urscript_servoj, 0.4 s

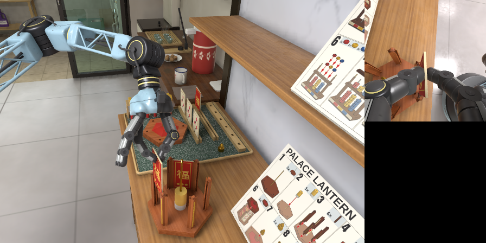R joints -31 78 -98 111 48 63 128, 514 -386 1056, -34 -55 -77, -90 42 9, 0, tips 0 -11 174, 30 95 176, 0 9 177, -30 95 176. Torso joints 477. Base. Camera 174 -806 1533, 59 57 -57, 71 -70 3
servoj([-0.5426, 1.3532, -1.7182, 1.9412, 0.8316, 1.1055, 2.2277])
rq_move(255)
set_thumb([0.000, -0.011, 0.174])
set_index([0.030, 0.095, 0.176])
set_middle([0.000, 0.009, 0.177])
set_ring([-0.030, 0.095, 0.176])
set_torso([0.477])
set_base([0.000, 0.000, 0.0000])

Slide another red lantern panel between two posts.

servoj([-0.5442, 1.3725, -1.6996, 1.9438, 0.8386, 1.0929, 2.2392])
set_thumb([0.000, 0.012, 0.161])
set_middle([0.000, -0.029, 0.153])
set_base([0.000, 0.000, 0.0006])
